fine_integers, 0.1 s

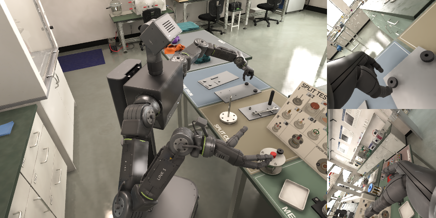R 476 -271 409, 69 73 4, 71 -65 -27, 81, tips 13 -10 103, 18 89 104, 3 90 105, -11 90 102, -24 88 86. L 407 722 57, 0 0 -100, -77 -64 0, 24, tips 12 -14 104, 13 -64 105, 5 -37 62, -8 -34 56, -18 -32 50. Base. Camera 434 -729 852, -36 72 -60, 92 39 -8
47558,-27062,40903,-17063,-4728,-15852,8060,1253,-1035,10329,1775,8899,10427,330,8962,10528,-1055,8990,10218,-2366,8784,8576,40733,72153,5730,28404,-13344,15,2368,1249,-1419,10440,1263,-6427,10540,533,-3666,6200,-830,-3394,5562,-1834,-3245,5020,0,0,0

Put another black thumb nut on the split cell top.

47566,-27065,40899,-17049,-4726,-15861,8060,1252,-1034,10329,1776,8898,10428,330,8961,10529,-1056,8989,10218,-2366,8784,8577,40733,72021,5728,28406,-13328,25,2349,1270,-1472,10442,1264,-6418,10540,532,-3707,6161,-834,-3364,5525,-1819,-3244,5028,-12,13,0
